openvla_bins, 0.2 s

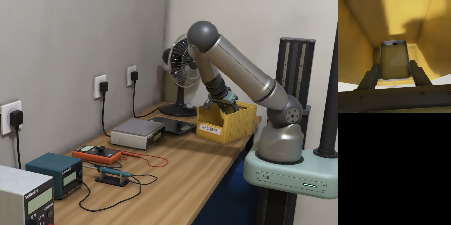R 261 -7 1887, 43 57 70, -75 -21 63, 59. Camera 1351, 5 -96 -26

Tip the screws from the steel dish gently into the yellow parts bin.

127 131 129 147 134 111 116
